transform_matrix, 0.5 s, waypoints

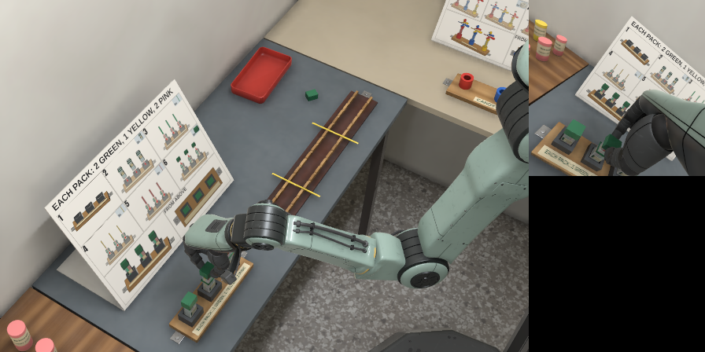R 582 226 113, 2 0 -100, 99 -16 2, 6, tips 21 39 148, 21 74 150, 8 54 76, -13 52 68. Base. Camera 132 928 1449, 26 -57 -78, -90 -43 1
matrix: 0.162 0.987 0.018 0.582 0.987 -0.162 -0.002 0.226 0.000 0.018 -1.000 0.113; gripper: 0.006; thumb: 0.021 0.039 0.148; index: 0.021 0.074 0.150; middle: 0.008 0.054 0.076; ring: -0.013 0.052 0.068
base: 0.000 0.000 0.000

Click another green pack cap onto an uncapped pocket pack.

matrix: 0.162 0.987 0.018 0.582 0.987 -0.162 -0.002 0.224 0.001 0.018 -1.000 0.113; gripper: 0.000; thumb: 0.022 0.049 0.146; index: 0.023 0.065 0.147; ring: -0.013 0.052 0.067
